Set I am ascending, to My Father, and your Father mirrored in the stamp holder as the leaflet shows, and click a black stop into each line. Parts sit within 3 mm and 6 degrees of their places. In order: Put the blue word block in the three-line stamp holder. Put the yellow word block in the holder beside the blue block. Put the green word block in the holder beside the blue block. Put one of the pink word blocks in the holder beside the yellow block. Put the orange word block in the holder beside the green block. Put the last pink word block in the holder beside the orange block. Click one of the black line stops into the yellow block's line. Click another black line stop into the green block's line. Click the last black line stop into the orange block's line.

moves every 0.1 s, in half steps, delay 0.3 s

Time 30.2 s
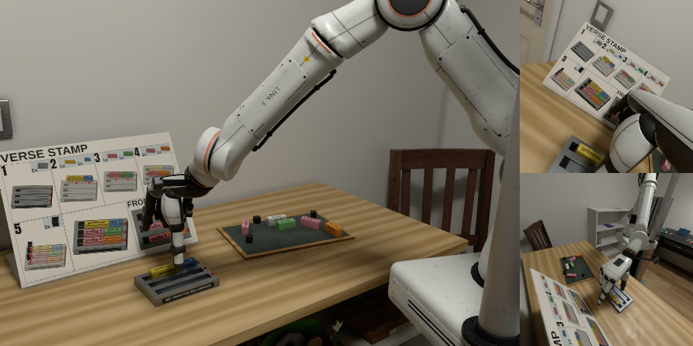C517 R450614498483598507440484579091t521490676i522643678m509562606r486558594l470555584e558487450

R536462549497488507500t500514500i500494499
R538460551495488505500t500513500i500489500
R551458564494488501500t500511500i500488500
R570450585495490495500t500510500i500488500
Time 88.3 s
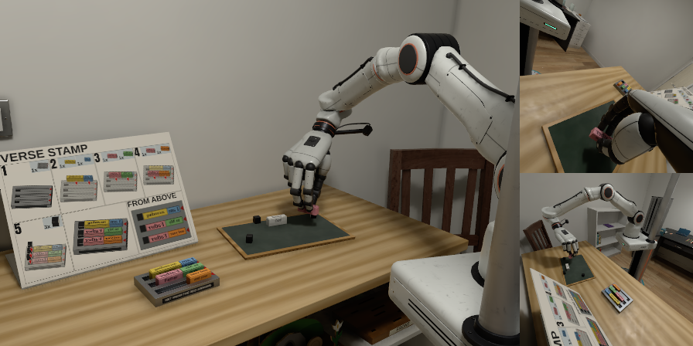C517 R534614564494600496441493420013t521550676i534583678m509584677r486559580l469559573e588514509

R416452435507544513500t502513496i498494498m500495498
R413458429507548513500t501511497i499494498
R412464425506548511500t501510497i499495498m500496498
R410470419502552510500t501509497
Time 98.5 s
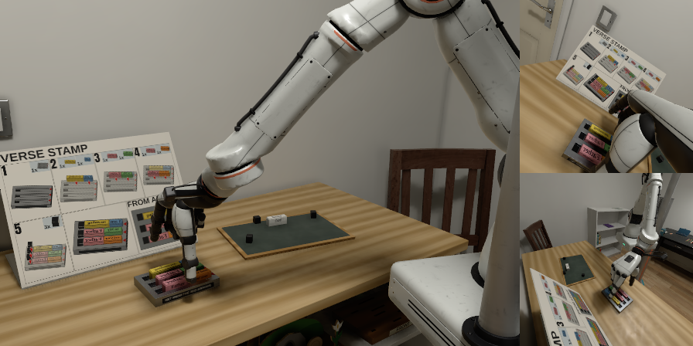C517 R458615483485599506441486579099t521485675i522649676m509562606r486557594l470556584e563482443

R565490588497542513500t500512500i500489500
R578498595496544511500t500510500i500489500
R590502599495546507500t500512500i500489500
R595500598495544503500t500512500i500489500
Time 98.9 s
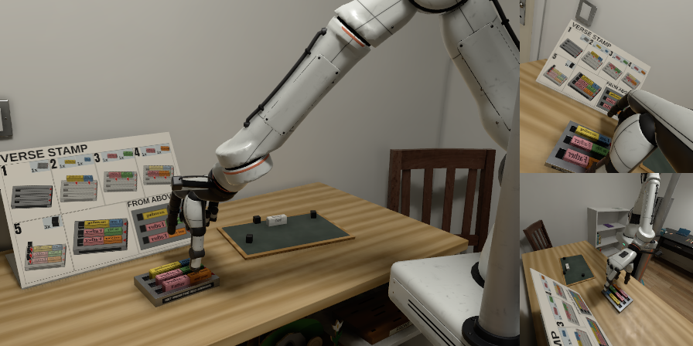C517 R464612493481598508456484588080t522498677i522636678m509562605r486557594l470556584e566480445

R598496593496540501500t500510500i500489500
R594498582496534499500t500509500i500489500
R583506570495526497500t500509500i500488500
R565514555495520497500t500509500i500488500
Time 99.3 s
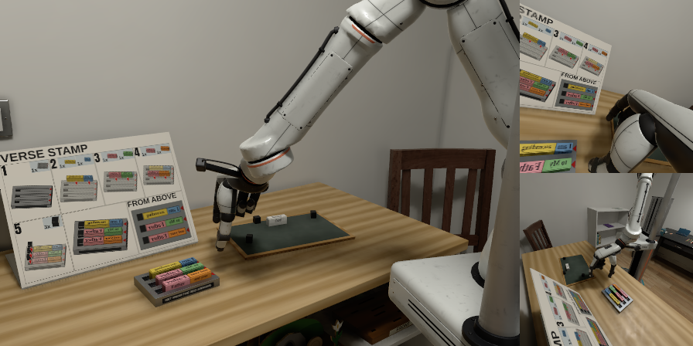C517 R482612514477597511488486598057t522513677i522621678m509562605r486557594l470556584e571478450

R552522540495516495500t500509500i500488500
R534522523495512497500t500510500i500487500
R517516513497508497500t500510500i500487500
R510510506498504498500t500511500i500492500
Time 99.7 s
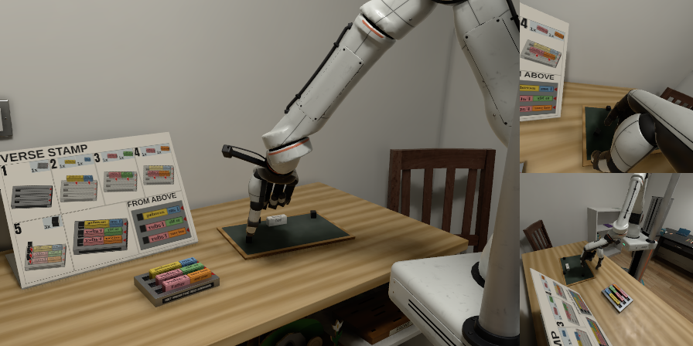C517 R500614529479597511508490599038t522525677i522606678m509562605r486557594l470556584e576477456

Rt499511500i500494500
Rt500503499i501494499
Rt501513496i502483495m500500497r500500497l501500498
Rt500503500i500499500m499500500r500499500l501500500
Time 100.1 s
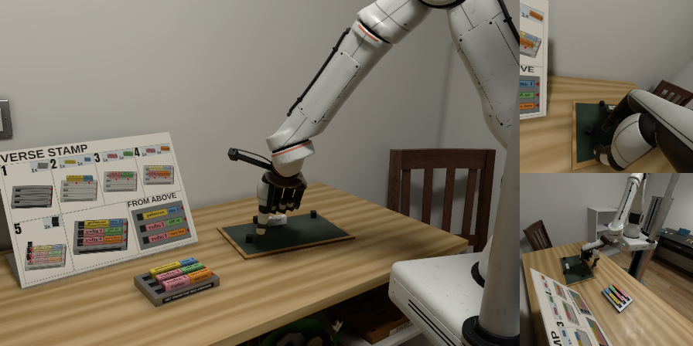C517 R505618533482598509514494599017t522538677i522590678m509562605r486557594l470556584e575479458

Rt500507499i500495499m500500499r500500499l500500499
R498500502t501507498i501494498m500500498r500500498l500500498
R481506515t501505498i501495498m500500498r500501498l500500499
R463512529502500500500t500497501i499506501m500500501r500500501l501500501
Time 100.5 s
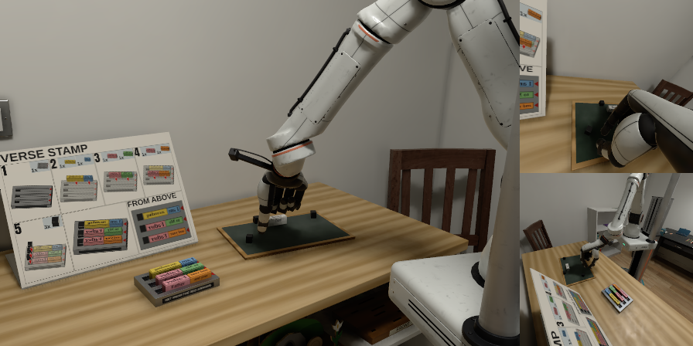C517 R505618533482598509514494599000t522549675i523579676m509562604r486557592l470556583e575479459

R463522529t499491503i498513503m500500503r500500503l501500502
R472526521t499491503i498512503l501500502
R486526511t499495501l500500501
R497524503
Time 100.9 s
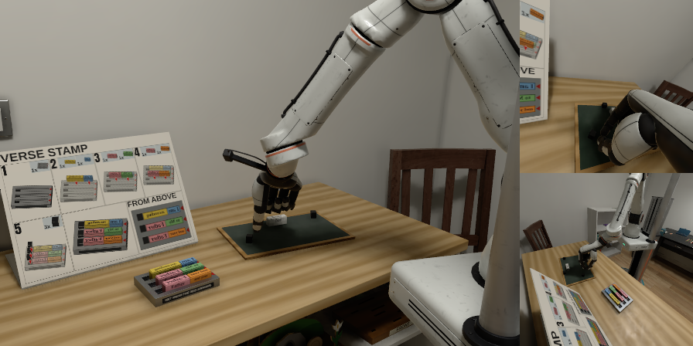C517 R500620537482598509514493599000t522551675i523580676m509562604r486557592l470555583e569483462

R502518500
R502512498
hold
hold
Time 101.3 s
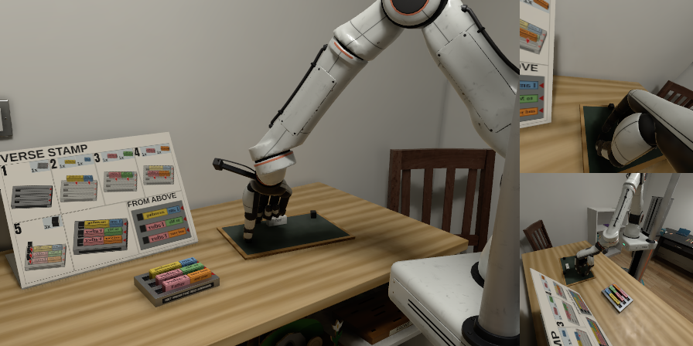C517 R497626539482598509514493599009t521545676i522588678m509562605r486557594l470555584e566487465

hold
R504498499t500502500i500497500
Rt500505500i500495500
hold
Rt500502499
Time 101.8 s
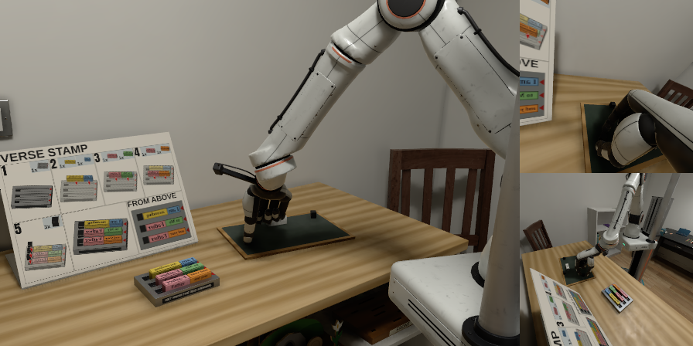C517 R497628539482598510514493599009t521544676i522588678m509562605r486557594l469555584e565487465

Rt501510497i502489496m500500497r500500497l501500498
Rt502517494i503482493m500499495r500500496l501501496
Rt502519494i503482493r500500496
Rt502521493i503481493m500500495r500500496l501501496
